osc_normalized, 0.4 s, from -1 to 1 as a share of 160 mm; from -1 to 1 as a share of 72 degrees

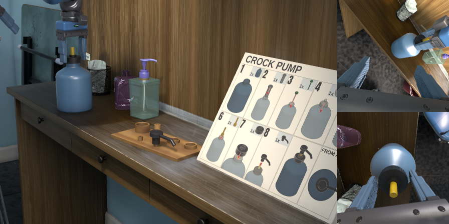R 637 -137 178, 0 0 -100, -83 56 0, 66. L 515 47 264, 51 -40 -76, -13 -91 39, 94. Base. Camera -1034 -781 483, 95 18 -27, 19 -98 1

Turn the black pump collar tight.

[-0.003, 0.002, -0.007, -0.006, -0.001, 0.061, 0.09, 0.000, 0.000, 0.000, 0.000, 0.000, 0.000, -1.00, 0.000, 0.000, 0.000]
